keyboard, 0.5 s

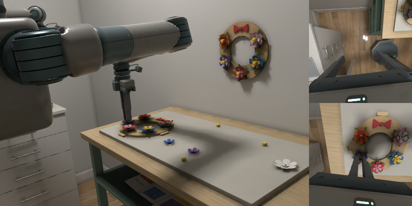R -148 338 1195, 0 100 0, 49 0 -87, 14. L -522 127 1357, 0 100 0, 67 0 -74, 128. Base. Camera 401, -2 23 97, 100 9 0

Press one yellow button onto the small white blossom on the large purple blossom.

R> f4 s1 z13
